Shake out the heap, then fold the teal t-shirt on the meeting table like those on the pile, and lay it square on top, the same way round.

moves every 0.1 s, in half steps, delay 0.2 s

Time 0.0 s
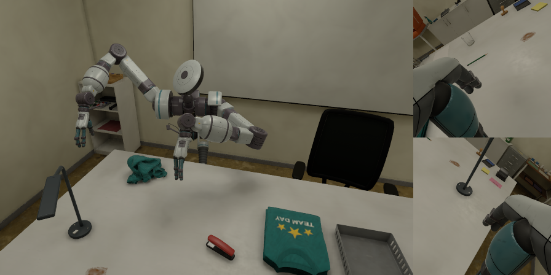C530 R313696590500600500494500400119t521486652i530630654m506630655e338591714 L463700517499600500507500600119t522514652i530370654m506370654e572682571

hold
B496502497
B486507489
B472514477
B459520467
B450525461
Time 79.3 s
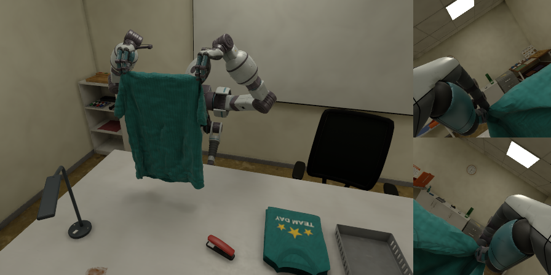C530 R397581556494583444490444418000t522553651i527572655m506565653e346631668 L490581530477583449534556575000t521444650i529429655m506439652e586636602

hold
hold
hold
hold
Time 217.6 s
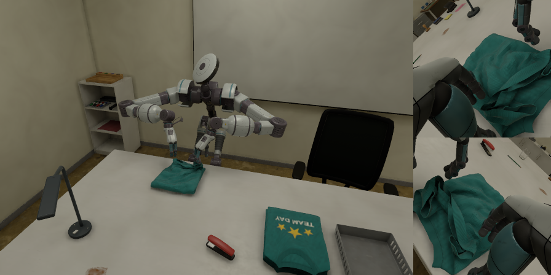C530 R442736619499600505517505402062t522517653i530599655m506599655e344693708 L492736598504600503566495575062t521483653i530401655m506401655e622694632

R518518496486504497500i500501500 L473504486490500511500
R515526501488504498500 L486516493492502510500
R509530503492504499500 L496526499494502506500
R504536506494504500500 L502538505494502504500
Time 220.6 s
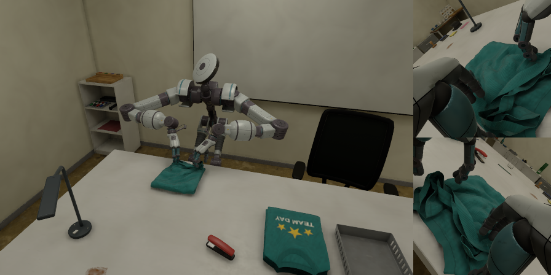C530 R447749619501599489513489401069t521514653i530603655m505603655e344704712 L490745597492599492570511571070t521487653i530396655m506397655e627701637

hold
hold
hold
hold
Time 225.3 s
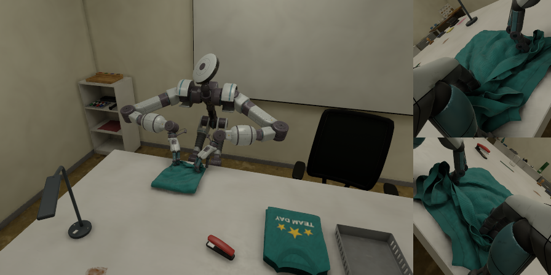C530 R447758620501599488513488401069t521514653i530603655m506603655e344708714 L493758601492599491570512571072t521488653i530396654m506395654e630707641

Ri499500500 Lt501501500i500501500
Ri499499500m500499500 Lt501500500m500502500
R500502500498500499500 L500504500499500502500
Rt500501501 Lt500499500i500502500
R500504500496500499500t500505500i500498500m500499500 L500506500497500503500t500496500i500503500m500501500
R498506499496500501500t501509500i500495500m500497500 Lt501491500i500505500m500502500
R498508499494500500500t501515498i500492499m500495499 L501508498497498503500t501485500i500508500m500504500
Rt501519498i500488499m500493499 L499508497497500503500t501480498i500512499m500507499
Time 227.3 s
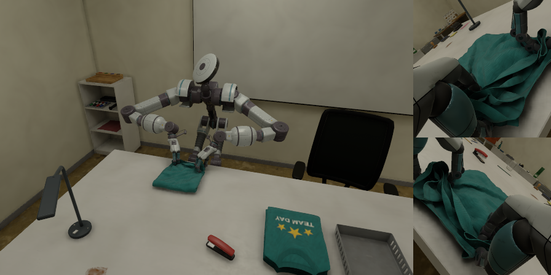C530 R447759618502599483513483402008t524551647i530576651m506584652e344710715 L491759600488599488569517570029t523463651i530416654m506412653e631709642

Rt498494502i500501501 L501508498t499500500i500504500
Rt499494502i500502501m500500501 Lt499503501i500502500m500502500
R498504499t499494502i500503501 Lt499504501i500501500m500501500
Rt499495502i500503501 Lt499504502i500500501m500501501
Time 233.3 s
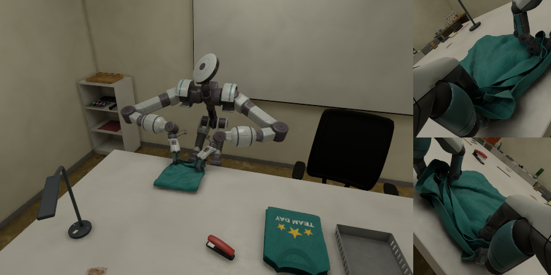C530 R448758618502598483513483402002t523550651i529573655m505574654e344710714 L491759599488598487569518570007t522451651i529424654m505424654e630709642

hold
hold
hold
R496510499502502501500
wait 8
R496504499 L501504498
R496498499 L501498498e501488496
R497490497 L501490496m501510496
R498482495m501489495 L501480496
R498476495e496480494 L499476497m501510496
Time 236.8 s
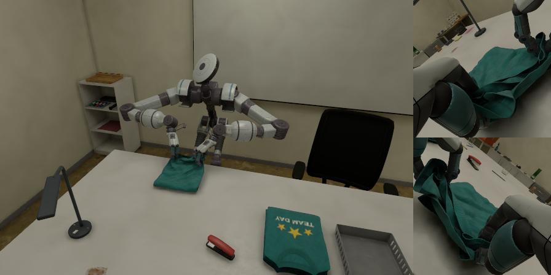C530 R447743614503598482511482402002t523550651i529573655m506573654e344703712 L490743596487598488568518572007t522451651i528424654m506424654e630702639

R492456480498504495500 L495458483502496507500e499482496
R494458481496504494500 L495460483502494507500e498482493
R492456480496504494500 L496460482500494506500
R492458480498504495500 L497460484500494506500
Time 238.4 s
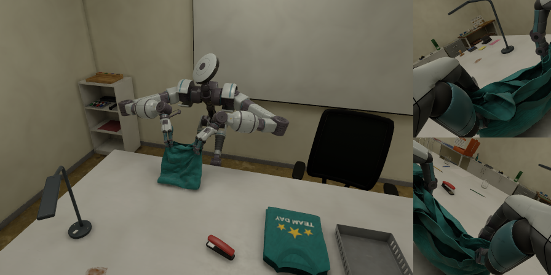C530 R442708597515595474498474403002t523550651i529572655m506573654e344691706 L486712582473595487552526581007t521451651i530425654m506424654e626693634

L499496497
Lt504473488
Lm501511495
hold
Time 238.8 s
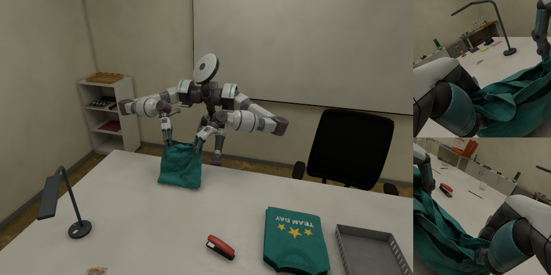C530 R441706596515595473497473404002t523551651i529572655m506573654e344689705 L486710581472595487551527582007t521452651i531425654m505424654e625692633

R500500500501500498500
hold
hold
hold
hold
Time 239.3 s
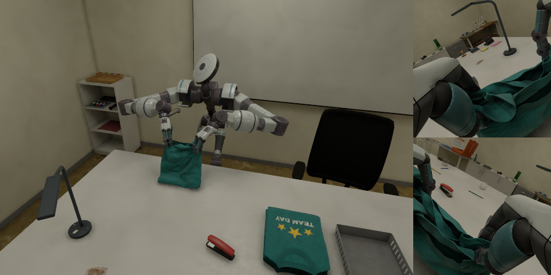C530 R441706596516595473497474404002t523551651i529572655m506573654e344690705 L486710581472595486551527582007t521451651i531425654m506424654e625692633

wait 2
R499492496 L499492497499498502500
R496480492498502499500 L498482495
R496468488497502497500 L499470491499496504500
R495460483495504496500 L498462487500496506500
R493456483495504496500 L498458487500496506500
R493454483495504496500 L498456487498494506500
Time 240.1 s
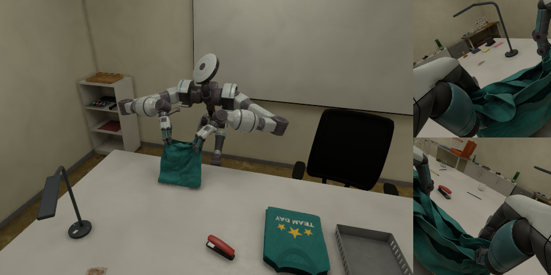C530 R440702594517594472495472404002t523551651i529572655m506573654e345688704 L485706579470594486549528583007t521451651i531425654m506424654e624691632

R495454485e503480491 L498456489498494506500
R495452490497502497500e503478492 L499456491498494506500
R496454492495504496500e502482494 L499456496498496506500
R498454495495504496500e505484493 L501456498499496504500e498480495
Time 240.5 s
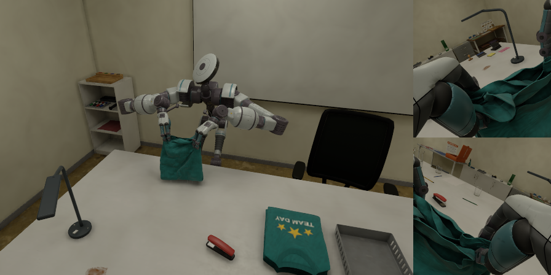C530 R440693590519593469493470405002t523551651i529572655m506573654e345686702 L485698577467593484545530584006t521451651i531425654m506424654e623690631

R499454497497504497500e502482494 L500454500499496504500e496476494
R498452499 L500452500499496504500
R498452499499504497500 L500454500499496504500
R498452499496504499500 L502452501499496504500
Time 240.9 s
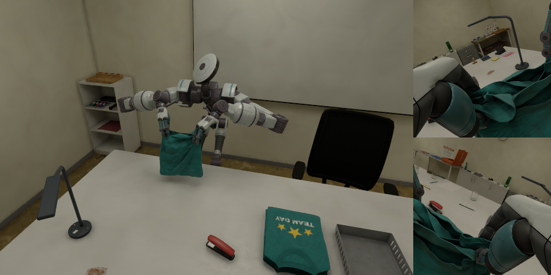C530 R439684589520592467489468406002t523551651i529572655m506573654e346682701 L485689576465592483541532585006t521451651i531425654m506424654e622686630

R498454499496504499500 L502452501499496504500
R500452500 L502450501499496502500
R500450500499504497500e505474491 L502452501499496502500
R500452500e505474491 L502452501499496504500
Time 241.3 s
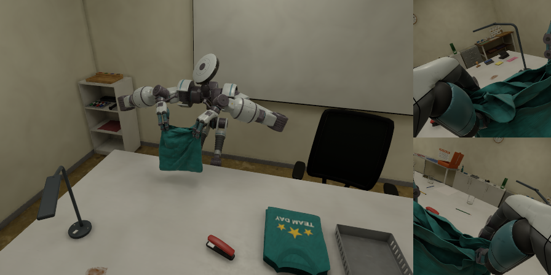C530 R439674589521591465487467407002t522551651i529572655m506573654e347679699 L485679576463591481538533586006t521451651i531425654m506424654e621682629

R500460500498502499500e505480493 L502460501499496502500
R500472500498502499500e501490496 L502472501499496502500
R498484499e500492500 L500484500
hold
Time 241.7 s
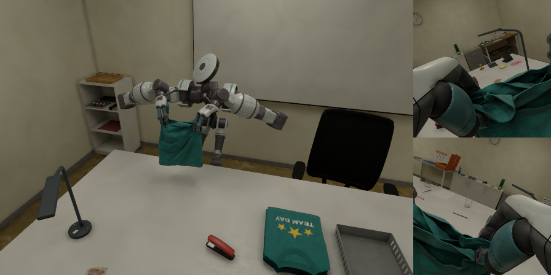C530 R439664589521591464484466407002t522551651i529572655m506573654e348674698 L485670576462590480535534587006t521451651i531425654m506424654e619679628

L500498500
hold
hold
hold
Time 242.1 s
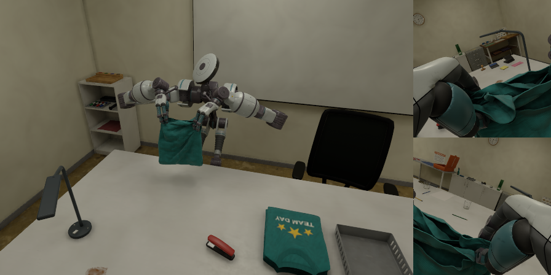C530 R439662589521590463484466407002t522551651i529572655m506573654e348673697 L485668576462590479534534587006t521451651i531425654m506424654e618678628

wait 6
B501501500
B504504501
B507508501
B510512502
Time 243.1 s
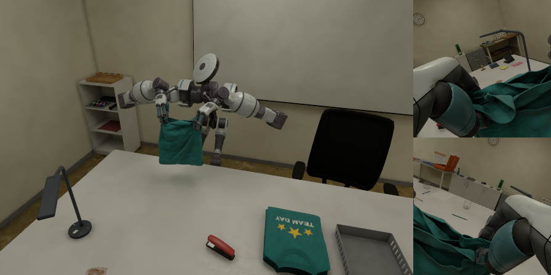C530 R439662589521590463484466407002t522551651i529572655m506573654e348673697 L485667576462590479534535587006t521451651i531425654m506424654e619678628

B514515502
B517518503
B520522503
B523525503
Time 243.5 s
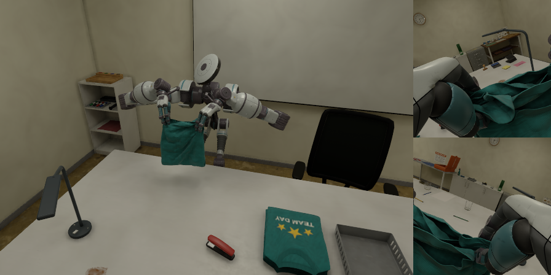C530 R443662584522590463484466407002t522551651i529572655m506573654e351673692 L489667571462590479534535588006t521451651i531425654m506424654e622678623

B526528504
B528531505
B530533505
B532535505
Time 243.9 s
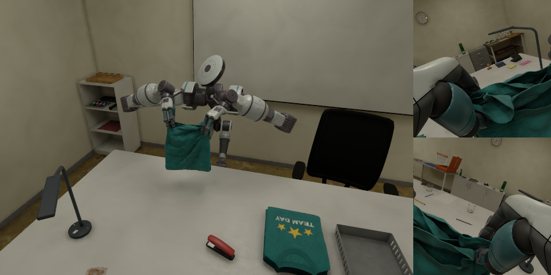C530 R453662569522590463485466407002t522551651i529572655m506573654e362673674 L500667557463590478533535588006t521451651i531425654m506424654e634678609

B534537505
B536539506
B537540506
B537540506
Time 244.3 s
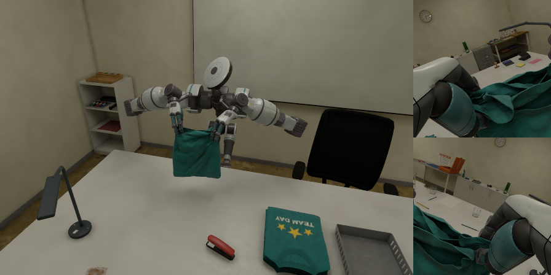C530 R467662552523590463486466407002t522551651i529572655m506573654e375673654 L514667540463590478531535588006t521451651i531425654m506424654e647678594

B537541506
B537541506
B537541506
B537540506
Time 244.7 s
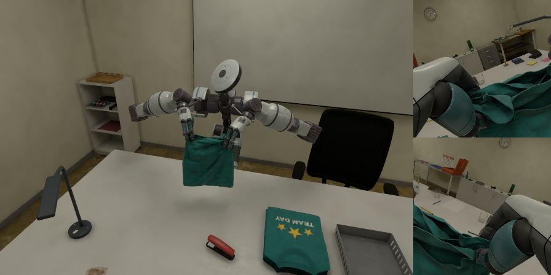C530 R481663534523590464488466407002t522551651i529572655m506573654e385673638 L528668523463590477530534589006t521451651i531425654m506424654e659678581

B536540505
B535538505
B533536505
B532534506
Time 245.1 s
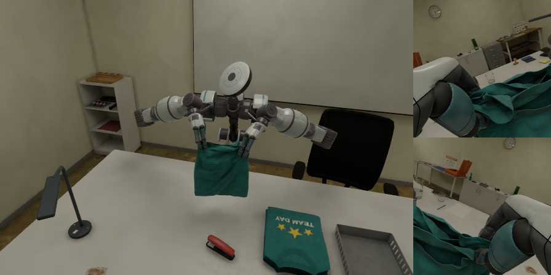C530 R497663514524590464490466407002t522551651i529572655m506573654e400673617 L544668504464590477528534589006t521451651i531425654m506424654e674678565

B530533505
B527530504
B525527504
L499498504500500500500 B522524504
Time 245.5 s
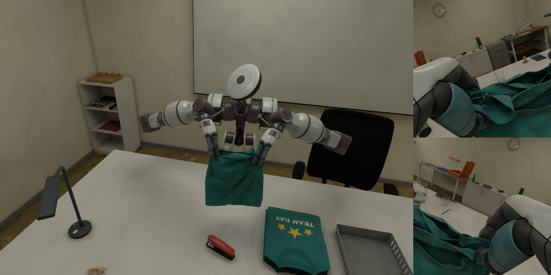C530 R511662497524590465491466406002t523551651i529572655m506573654e412673598 L559668488464590476527535590006t520451651i531425654m506424654e688678550

B519521503
B516518502
B513514502
B510510502
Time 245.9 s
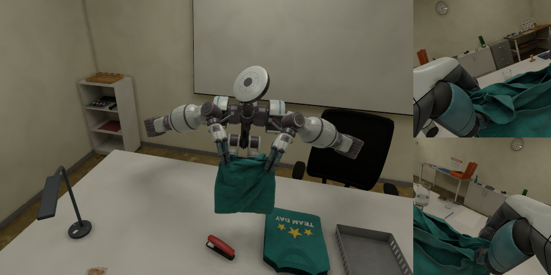C530 R523663484525590465492466406002t523551651i529572655m506573654e423673584 L570668476464590476526534590006t520451651i531425654m506424654e699678539

B506506501
hold
hold
hold
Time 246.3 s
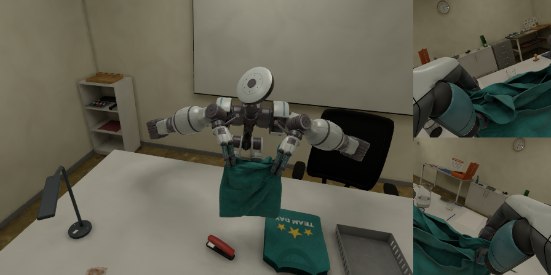C530 R527663480525590465492466406002t523551651i529572655m506573654e426673580 L574668471464590476526534590006t520451651i531425654m506424654e702678536

hold
hold
hold
hold
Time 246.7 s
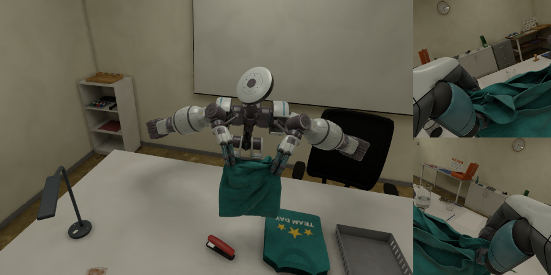C530 R526662480525590465492466406002t523551651i529572655m506573654e426673580 L573667472464590476526534590006t520451651i531425654m506424654e702678536

hold
hold
hold
hold
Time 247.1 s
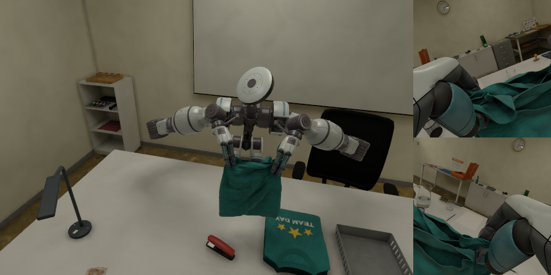C530 R526662480525590465492466406002t523551651i529572655m506573654e426673580 L574668472464590476526534590006t520451651i531425654m506424654e702678536

hold
hold
hold
hold
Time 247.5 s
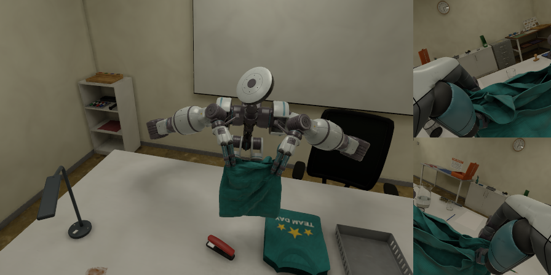C530 R526663480525590465492466406002t523551651i529572655m506573654e426673580 L574668472464590476526534590006t520451651i531425654m506424654e702678536

hold
R512500502502500501500 L513500500503500499500
R526500505504502499500 L525498502504502499500
R545498510509504499500 L542498502507502498500
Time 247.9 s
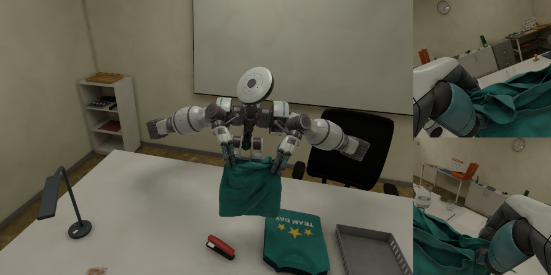C530 R526662480525590465492466406002t523551651i529572655m506573654e426673580 L574668472464590476526534590006t520451651i531425654m506424654e702678536

R557498514511504498500 L554498504510504497500
R562498516513504498500 L559496506512504496500
R560498515513504500500e539474456 L559498508512504496500
R558498516513504500500e537472460 L556498509512504496500
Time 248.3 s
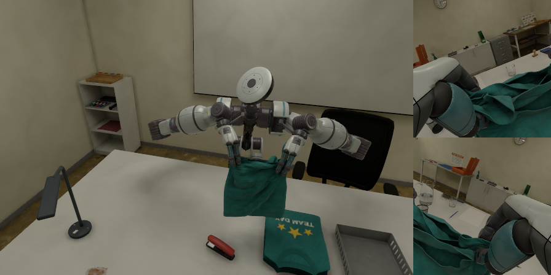C530 R534663482525592470490471405002t522551651i529572655m506573654e431671574 L581668472466592481528529591006t520451651i531425654m506424654e706677539

R557498518511502498500e541474462 L555498511512504496500
R559498519511502498500e544478460 L557498512512504496500
R560498517513504498500e544478460 L557498514512504496500
R559498519513504498500e545474463 L557498514512504496500i498521492
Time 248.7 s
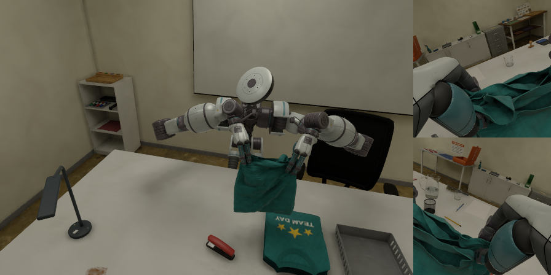C530 R546662486525594477487480403002t522550651i529572655m506573654e439666565 L593667475468594490532521593006t520452651i531426654m506424654e713677545

R557500518513504500500 L557500514512504496500
R557500520511504500500 L555500513512504496500t505472488
R557498520511504498500 L554498515512504496500m500512495e522490527
R556498522516502497500 L555500517515502495500i501521491
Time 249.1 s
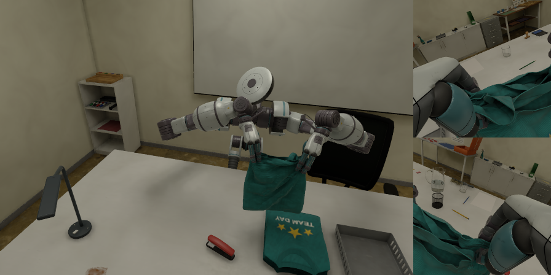C530 R559663490526595485485489402002t522550651i529572655m506573654e448661558 L605667478470596499535512593006t520452651i529426654m506424654e718676552

R556500522518502496500 L555500517517500495500
R556502522518502496500 L555502519519498494500
R554504521518502496500i500478491 L555504519519498494500i499521492
R554504521518500496500m501489495 L554504521519498494500
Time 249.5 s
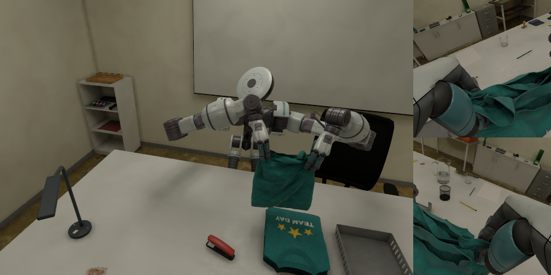C530 R570662495527596495482499402002t522550651i529572655m506573654e458658551 L616667482473596509536502593006t520453652i530427654m505425654e723675557

R553506523518500496500e542490477 L553506525519500494500
R555508526519502494500 L554506528519500494500t505470487
R552506527517502495500e534480487 L552506527517498493500e507502511
R543504522514500496500e522466497 L543504522515498495500e512494519
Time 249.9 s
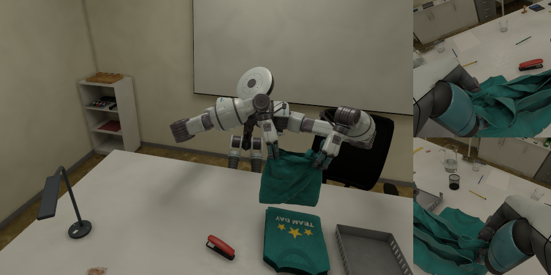C530 R582664500530595507482513403002t522550651i530571655m506573654e467657545 L628669487477595521535488593006t520453652i531428654m505426654e726674561

R529502514511500498500e515470499 L532504518512500496500e511490517
R514502509e506486500 L516500510
R503504503e503500499 Lt505469487
hold
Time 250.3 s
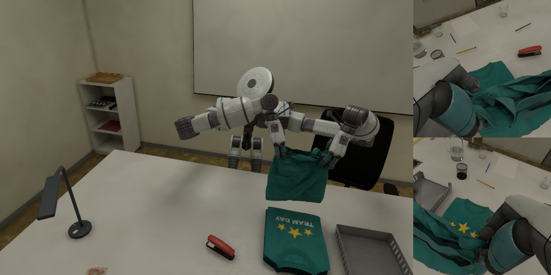C530 R591664505533593517481524405002t522550651i530571655m506573654e473652543 L637669492480593531534477591006t520453652i531428654m505426654e729673566

hold
Lm501511496
hold
hold
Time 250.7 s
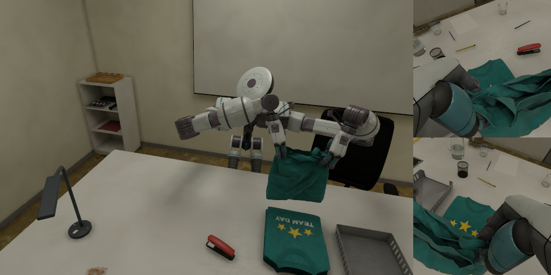C530 R591665506533593517481525405002t522550651i530571655m506573654e473652543 L638670492480593532534476591006t520453652i531428654m505426654e729673566

Li498521491m501512495
hold
hold
Lt505468486
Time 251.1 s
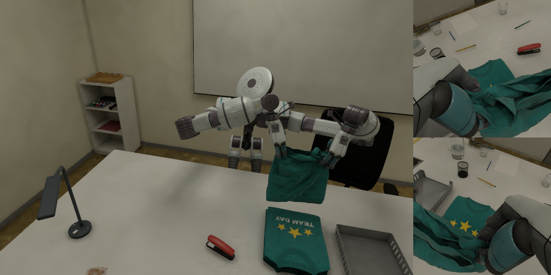C530 R591665506533593517481524405002t522550651i530571655m506573654e473652543 L638670492480593532534476591006t520454652i531428654m506426654e729673566

hold
hold
hold
hold
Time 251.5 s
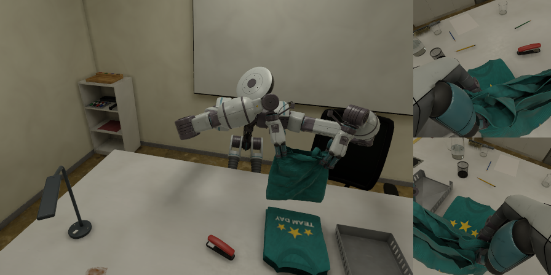C530 R591665506533593517481524405002t522550651i530571655m506573654e473652543 L638670492480593532534476591006t520454652i531428654m506426654e729673566

hold
hold
hold
hold
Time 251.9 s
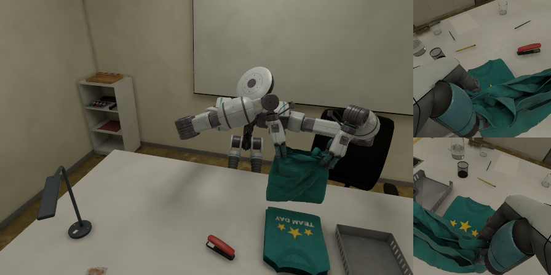C530 R591665506533593517481524405002t522550651i530571655m506573654e473652543 L638670492480593532534476591006t520454652i531428654m506426654e729673566

hold
hold
hold
hold
